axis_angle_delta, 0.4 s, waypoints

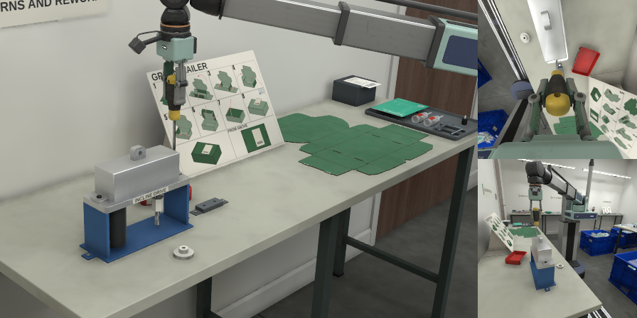R 617 -632 1092, 0 0 -100, -16 -99 0, 31. Camera 1678 520 1581, -69 -62 -38, -68 73 5

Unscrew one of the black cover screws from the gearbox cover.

position: -0.1 0.0 -1.7; rotation: 0.00 0.00 -1.00 26.5; gripper: 2.7
